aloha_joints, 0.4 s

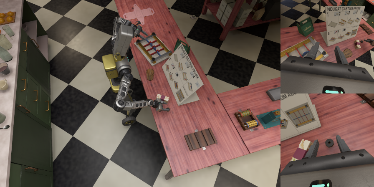R joints 66 121 -94 128 -145 18 59, 341 -499 1015, 78 -13 -61, -17 -99 0, 58. L joints 101 75 -49 142 -82 72 41, 342 161 1283, 69 -49 -53, -57 -82 0, 52. Torso joints 468. Base. Camera -45 -1134 2547, 11 48 -87, 96 -28 -3
[1.769, 1.315, -0.860, 2.472, -1.432, 1.257, 0.712, 0.47, 1.143, 2.118, -1.639, 2.237, -2.535, 0.312, 1.031, 0.53, 0.468, 0.000, 0.000, 0.000]

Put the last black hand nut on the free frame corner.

[1.770, 1.314, -0.860, 2.471, -1.432, 1.258, 0.712, 0.47, 1.275, 2.041, -1.787, 2.177, -2.624, 0.337, 1.060, 0.53, 0.468, 0.000, 0.000, 0.000]
